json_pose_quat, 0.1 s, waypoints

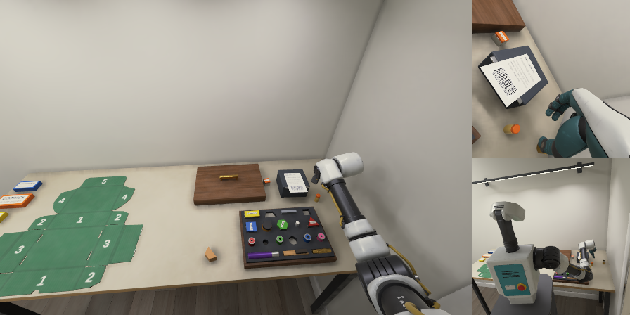R 533 -525 114, 1 -34 -94, 100 2 0, 36, tips 15 21 125, 24 73 125, 6 73 125, -10 40 66, -21 39 59. Base. Camera 76 -28 706, 75 -19 -63, -25 -97 0
{"arm": {"position": [0.533, -0.525, 0.114], "rotation": [0.122, 0.688, 0.705, -0.121], "gripper": 0.036, "thumb": [0.015, 0.021, 0.125], "index": [0.024, 0.073, 0.125], "middle": [0.006, 0.073, 0.125], "ring": [-0.010, 0.040, 0.066], "little": [-0.021, 0.039, 0.059]}, "base": [0.000, 0.000, 0.000]}

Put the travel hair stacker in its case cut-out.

{"arm": {"position": [0.533, -0.524, 0.114], "rotation": [0.120, 0.684, 0.709, -0.120], "thumb": [0.015, 0.022, 0.124], "middle": [0.007, 0.072, 0.125], "ring": [-0.010, 0.041, 0.066]}}
